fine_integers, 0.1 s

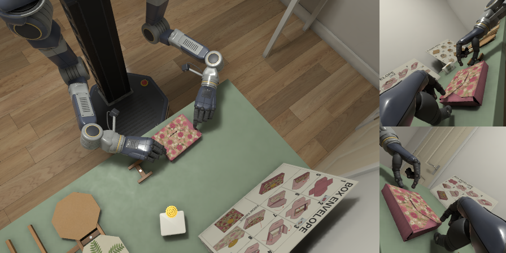R 509 -94 38, 44 42 -79, 57 56 61, 15, tips 15 26 124, 15 68 125, 6 44 75, -10 41 66, -21 39 59. L 492 86 38, 38 -46 -81, -52 61 -59, 14, tips 15 -26 124, 16 -67 125, 6 -43 74, -10 -40 66, -22 -39 60. Base. Camera 753 -239 985, -25 29 -92, 60 80 8
50938,-9405,3833,10694,25402,8541,1467,1491,2588,12437,1530,6754,12524,618,4357,7469,-986,4068,6557,-2136,3875,5941,49214,8638,3829,-9683,26294,-8675,1378,1536,-2647,12393,1563,-6711,12531,627,-4340,7425,-987,-3997,6590,-2154,-3899,5979,0,0,0

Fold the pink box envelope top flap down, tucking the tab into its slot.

50958,-8705,3348,10330,25813,8535,1490,1479,2590,12433,1459,6746,12555,609,4358,7519,-990,4081,6547,-2111,3875,5933,49377,7942,3271,-9361,26215,-8970,1342,1491,-2586,12463,1552,-6726,12529,613,-4353,7466,-990,-4003,6633,-2158,-3902,6013,-3,-6,-3
